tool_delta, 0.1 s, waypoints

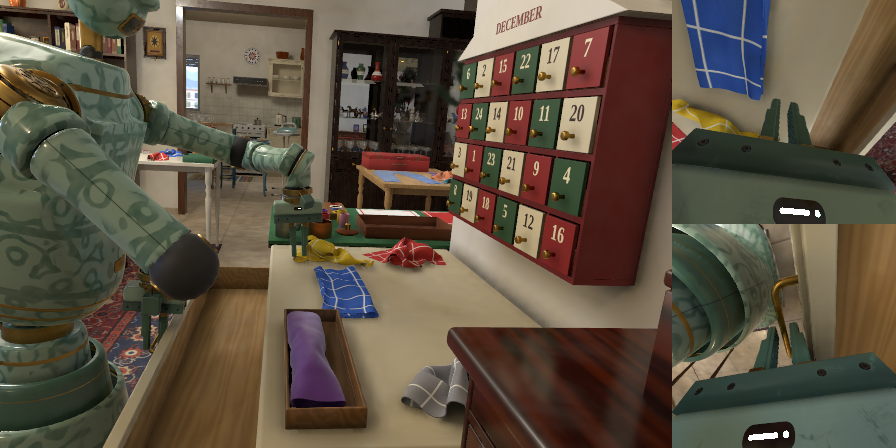R -335 455 883, -6 100 -1, 99 6 12, 17. L -69 312 1104, 7 100 0, -99 7 -10, 12. Base. Camera 1118, 1 21 98, 100 -6 0

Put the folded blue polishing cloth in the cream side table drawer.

R499499492500501500500 L500500501500500499500 B500500500
